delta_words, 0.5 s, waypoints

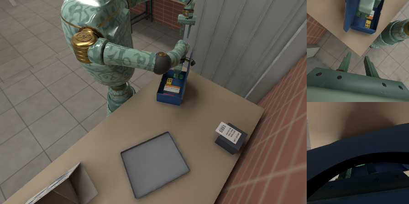R 149 729 750, -1 100 -1, -27 -1 -96, 36. L 197 566 960, -7 97 -25, -97 -1 24, 39. Base. Camera 836, -2 81 58, 100 2 0

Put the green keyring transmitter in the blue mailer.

R right 7 down 83 away 10 ccw 1 tipright 1 close 18 L near 1 tipaway 0 B500500500
